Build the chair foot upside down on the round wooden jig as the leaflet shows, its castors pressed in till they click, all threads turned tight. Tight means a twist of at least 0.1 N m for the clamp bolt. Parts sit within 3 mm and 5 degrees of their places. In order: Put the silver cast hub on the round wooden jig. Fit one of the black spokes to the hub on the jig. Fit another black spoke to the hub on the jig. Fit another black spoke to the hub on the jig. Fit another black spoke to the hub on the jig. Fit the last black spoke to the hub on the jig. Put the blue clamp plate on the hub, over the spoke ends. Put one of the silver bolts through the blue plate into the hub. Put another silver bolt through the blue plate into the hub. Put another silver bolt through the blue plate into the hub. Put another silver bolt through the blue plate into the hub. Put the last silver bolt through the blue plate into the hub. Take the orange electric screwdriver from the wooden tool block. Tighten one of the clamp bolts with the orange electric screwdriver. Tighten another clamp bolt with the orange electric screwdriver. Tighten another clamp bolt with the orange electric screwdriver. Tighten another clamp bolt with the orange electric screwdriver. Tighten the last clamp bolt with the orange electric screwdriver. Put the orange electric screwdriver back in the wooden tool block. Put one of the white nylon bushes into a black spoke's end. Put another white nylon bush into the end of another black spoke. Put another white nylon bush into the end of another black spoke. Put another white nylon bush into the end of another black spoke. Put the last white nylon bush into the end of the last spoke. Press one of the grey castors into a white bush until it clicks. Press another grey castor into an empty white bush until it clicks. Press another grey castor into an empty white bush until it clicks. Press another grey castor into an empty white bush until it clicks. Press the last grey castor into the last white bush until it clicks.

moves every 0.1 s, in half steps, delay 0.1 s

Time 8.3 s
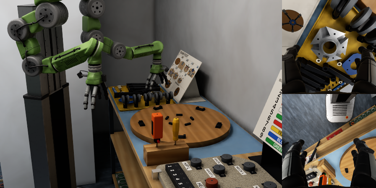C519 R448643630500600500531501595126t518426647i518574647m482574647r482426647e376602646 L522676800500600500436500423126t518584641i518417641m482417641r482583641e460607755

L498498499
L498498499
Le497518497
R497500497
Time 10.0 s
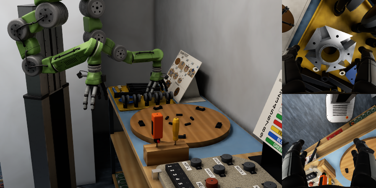C519 R448643630500600500531501595126t518426647i518574647m482574647r482426647e376602646 L522689800500600500436500423126t518584641i518417641m482417641r482583641e461610756

L499512498
hold
hold
hold
hold
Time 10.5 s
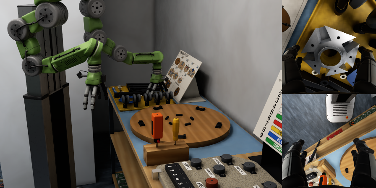C519 R448643630500600499531501595126t518426647i518574647m482574647r482426647e376602646 L523692800500600500436500423126t518584641i518417641m482417641r482583641e462611756

hold
L496496499
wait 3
L499500498t500493504i500506504m500506504r500494504
L499502498t500488505i500511505m500511505r500489505
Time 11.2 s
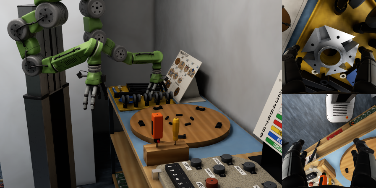C519 R448643630500600499531501595126t518426647i518574647m482574647r482426647e376602646 L522691800500600500436500423126t518583641i518417641m482417641r482583641e462611756

Lt500488505i500513505m500513505r500487505
Lt500492502i500512502m500512502r500488502
Lt500502499i500510503m500505502r500495502
Lt500488504i500530507m500525507r500476507
Lt500473506i500550505m500546507r500454507
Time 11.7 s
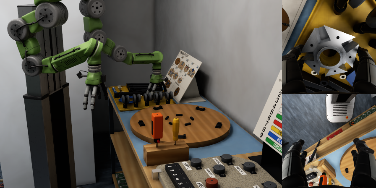C519 R448643630500600499531501595126t518426647i518574647m482574647r482426647e376602646 L522692800500600500436500423126t518575645i518427645m482425644r482575644e462611756

Lt500466506i500555503m500551505r500445505
hold
Li500554502m500550504e501508502
hold
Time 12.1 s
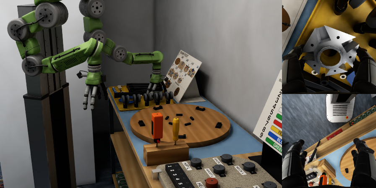C519 R448643630500600499531501595126t518426647i518574647m482574647r482426647e376602646 L522692800501600500436500423126t518573646i518430647m482428646r482573645e462611756

hold
L498480499
L498460499
L501430502
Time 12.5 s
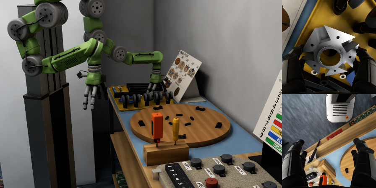C519 R448643630500600499531501595126t518426647i518574647m482574647r482426647e376602646 L522691800500600500436500423126t518573646i518430647m482428646r482573645e461611755

L501408498e495486495
L503402490e497484495
L506412479e502484494
L513424458
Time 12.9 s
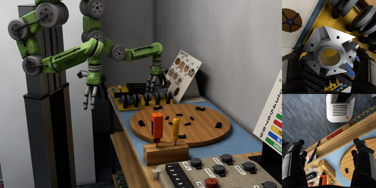C519 R448643630500600499531501595126t518426647i518574647m482574647r482426647e376602646 L522676799501600500436501423126t518573646i518430647m482428646r482573645e459609754

L520432433
L528440408
L533448391
L533460381
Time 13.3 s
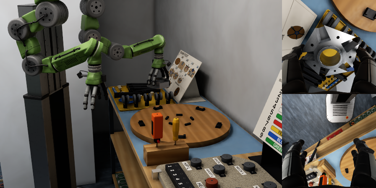C519 R448643630500600499531501595126t518426647i518574647m482574647r482426647e376601646 L526663786501600500436501423126t518573646i518430647m482428646r482573645e458606748

L534468377
L534476377
L535482375
L535490373
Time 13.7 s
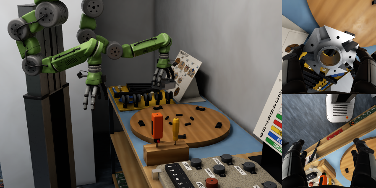C519 R448643630500600499531501595126t518426647i518574647m482574647r482426647e376601646 L534657757500600501436501423126t518573646i518430647m482428646r482573645e459603739

L535496375
L535500375498500499500e533496467
L535506375
L534514379
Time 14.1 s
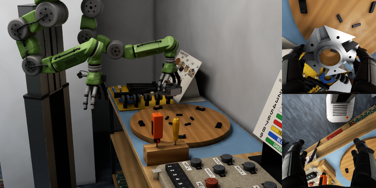C519 R448643630500600499531501595126t518426647i518574647m482574647r482426647e376602646 L541658734500600501436500423126t518573646i518430647m482428646r482573645e464602734

L533522381
L532532384
L530540394
L522548415
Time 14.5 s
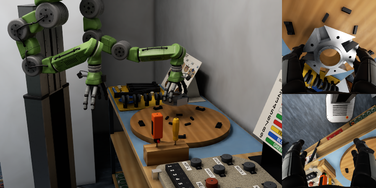C519 R448643630500600499531501595126t518426647i518574647m482574647r482426647e376602646 L547665708499600501436500423126t518573646i518430647m482428646r482573645e473601725

L516550438
L509546467
L504536486
L499518498
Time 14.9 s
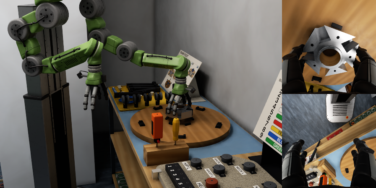C519 R448643629500600500531500595126t518426647i518574647m482574647r482426647e376602646 L551679694499600501436500423126t518573646i518430647m482428646r482573645e480601718

Li500553502m500550504r500446504
hold
hold
R498500499
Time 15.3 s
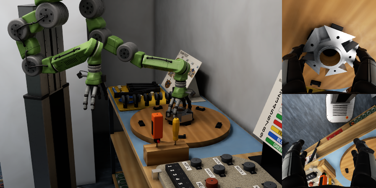C519 R448643630500600500531501595126t518426647i518574647m482574647r482426647e376602646 L551681694500600500436500423126t518573646i518430647m482428646r482573646e480602718

L500496500
L502498501499500498500
L501500502
L499500502
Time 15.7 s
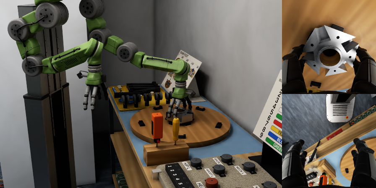C519 R448643630500600500531500595126t518426647i518574647m482574647r482426647e376602646 L552681694501600500436500423126t518573646i518430647m482428646r482573646e480602718

L498502499
L498502499
L498502499
L498502499
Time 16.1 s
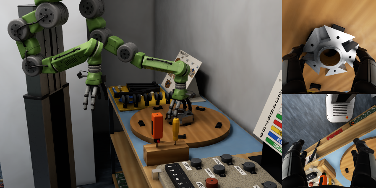C519 R448643630500600500531501595126t518426647i518574647m482574647r482426647e376602646 L552683694501600500436500423126t518573646i518430647m482428646r482573646e480602718

L498504501
L498502501
L496498499
hold
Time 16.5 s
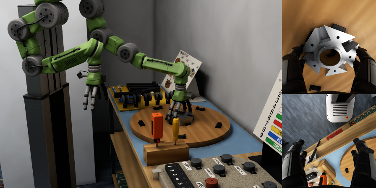C519 R448643630500600500531501595126t518426647i518574647m482574647r482426647e376602646 L552685694501600500436500423126t518573646i518430647m482428646r482573646e480603718

hold
L498496501
L498500501t500476506i500539505m500537506r500459506
Lt500492503i500513504m500512504r500486505
L498498501t500501500i500499500m500499500r500500501
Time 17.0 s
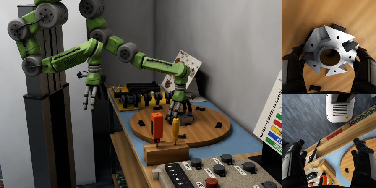C519 R448643630500600500531500595126t518426647i518574647m482574647r482426647e376602646 L552685694501600499436500423126t518574646i518429647m482427646r482573645e480603718

Lt500501500i500499500r500501500
L498496501t500501500i500499500m500499500r500500501
L498482501t500501500i500499500m500499500r500500501
L498468499t500504499i500496499m500496499r500503499
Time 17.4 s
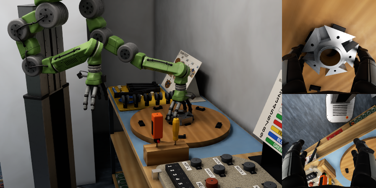C519 R448643630500600500531500595126t518426647i518574647m482574647r482426647e376602646 L552685694501600499436500423126t518577645i518426646m482424645r482578645e481602718

L496462501t500506496i500492496m500493496r500506496
L496462501t500504497i500494497m500495497r500504497
L498476501t500501499
hold
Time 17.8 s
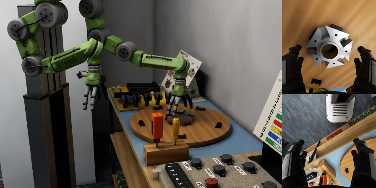C519 R448643630500600500531500595126t518426647i518574647m482574647r482426647e376602646 L552677694502600499436501423126t518582642i518420643m482419642r482582642e479601719

hold
hold
hold
hold
hold
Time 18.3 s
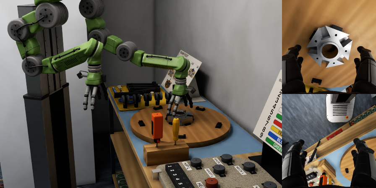C519 R448643630500600500531500595126t518426647i518574647m482574647r482426647e376602646 L552677694501600499436500423126t518582642i518419643m482418642r482582642e479601719

L498498501
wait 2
L496488507500504500500t500495503i500503502m500503502r500497502
L496476515500508500500t500489505i500509504m500508505r500491505
L493472527500512500500t500487503i500513503m500512504r500488504
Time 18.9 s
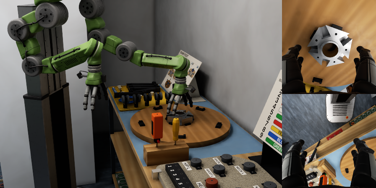C519 R448643630500600500531500595126t518426647i518574647m482574647r482426647e376602646 L552675695501600499434500425126t518579644i518421644m482420643r482580643e479601719

L490474539500516500500i500512502m500513503r500487503
L486476552499522502500t500497500i500510501m500511501r500489501
L486476562499526502500i500511500m500511500r500489500
L481478572499530502500t500499500i500512500m500511500r500489500
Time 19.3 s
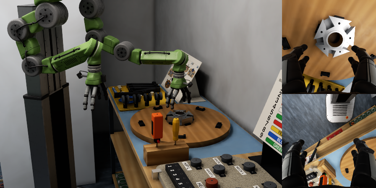C519 R448643630500600500531500595126t518426647i518574647m482574647r482426647e376602646 L550670704501600499424500435116t518568647i518436647m482435647r482564647e475601723

L477482579500534500500t500494500i500511500m500511500r500490500
L474484582502536501500t500489500i500512500m500511500r500489500
L471488581501536502500t500489500i500512500m500511500r500489500
L468490583501536502500t500490500i500512500m500511500r500489500
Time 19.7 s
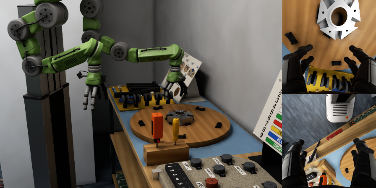C519 R448643630500600500531500595126t518426647i518574647m482574647r482426647e376602646 L545666721500600499410500456092t518559647i518451647m482449647r482551647e469603730

L468492583499538502500t500491500i500512500m500511500r500489500
L466494582499538502500t500491500i500512500m500511500r500489500
L464494582500538500500t500490500i500512500m500512500r500488500
L460496581502538501500t500490500i500511500m500512500r500488500
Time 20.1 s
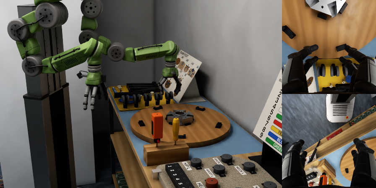C519 R448643630500600500531500595126t518426647i518574647m482574647r482426647e376602646 L539665739499600498402499483066t518547647i518465647m482463647r482537647e463605735

L459498578501536502500t500490500i500505500m500505500r500494500
L457498578499536502500t500488500i500504500m500506500r500494500
L457500578499538502500t500488500
L453502577500538500500t500497499i500507498m500507498r500493498
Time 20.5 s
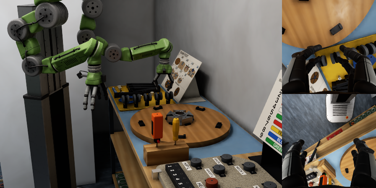C519 R448643630500600500531500595126t518426647i518574647m482574647r482426647e376602646 L531664757498600498401499510043t518533647i518473647m482472647r482528647e458607740

L454502575502538501500t500488497i500520494m500521494r500480494
L450504574501538502500t500498500i500501500m500501500r500499500
L450504574499538502500t500491498i500507498m500508498r500492498
L448506571500538500500t500502502i500489503m500490503r500510503
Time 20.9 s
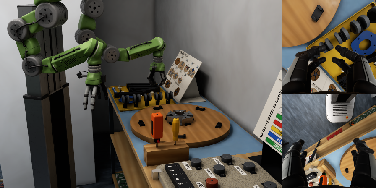C519 R448643630500600500531500595126t518426647i518574647m482574647r482426647e376602646 L521665773497600498408498538025t518524646i518483645m482482645r482518645e453609743

L447508569500538500500t500502501
L445510568499538502500m500492502r500508502
L445510568501538502500
L444512566502538501500
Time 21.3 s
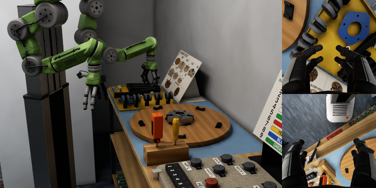C519 R448643630500600500531500595126t518426647i518574647m482574647r482426647e376602646 L510667789496600497422499563034t518526647i518475647m482475647r482525647e449612746

L442514563500538500500
L441516561499540502500
L441518561499540502500
L442522557500538500500
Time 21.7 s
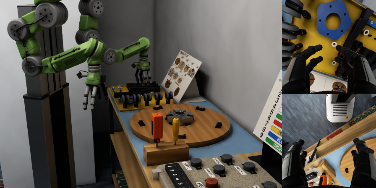C519 R448643630500600500531500595126t518426647i518574647m482574647r482426647e376602646 L497671803495600498443499582035t518526646i518475647m482475647r482525647e447614749

L443526553500536500500
L449528547502532501500
L455530538502528501500
L466534528500522500500
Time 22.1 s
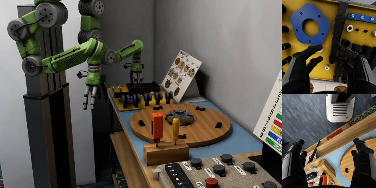C519 R448643630500600500531500595126t518426647i518574647m482574647r482426647e376602646 L486677814495600498466500594035t518526646i518475647m482475647r482525647e445616752

L476534521502516501500
L485530511502508501500
L491524504502504501500
L498514499
